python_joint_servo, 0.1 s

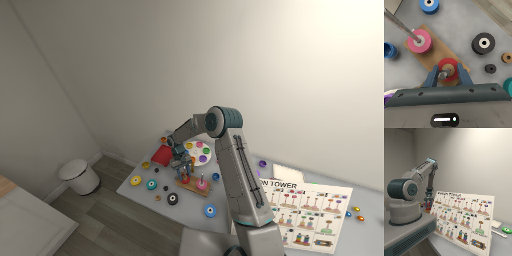R joints -17 55 26 93 -22 66 17, 429 259 55, -38 -26 -89, -57 82 0, 42. Torso joints 610. Base. Camera 8 162 780, 75 10 -65, 13 -99 0
arm.servo_j([-0.298, 0.954, 0.453, 1.630, -0.377, 1.144, 0.303])
arm.gripper.move(0.042)
torso.move(0.610)
base.move(0.000, 0.000, 0.000)

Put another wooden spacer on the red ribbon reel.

arm.servo_j([-0.295, 0.936, 0.458, 1.635, -0.370, 1.158, 0.300])
base.move(0.000, 0.000, -0.001)
